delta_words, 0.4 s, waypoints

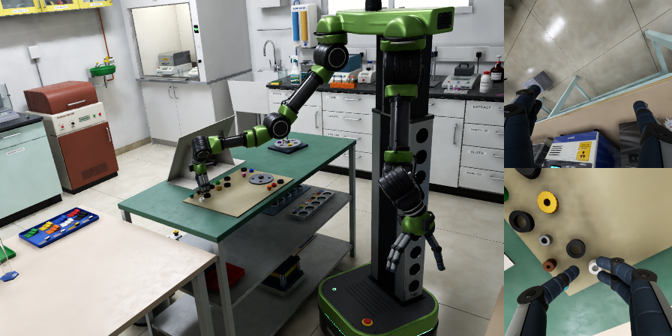R -300 789 1763, 0 100 1, 45 0 -89, 24, tips 0 -21 146, 12 20 146, -12 20 146. L 385 722 982, -12 93 -35, 97 19 16, 126, tips 0 75 145, 12 -74 147, -12 -74 147. Base. Camera 848, -4 37 93, 100 9 0

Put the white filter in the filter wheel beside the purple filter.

R left 9 down 8 near 16 tipaway 0 open 1t500500500i500500500m500499500 L right 0 B500500500
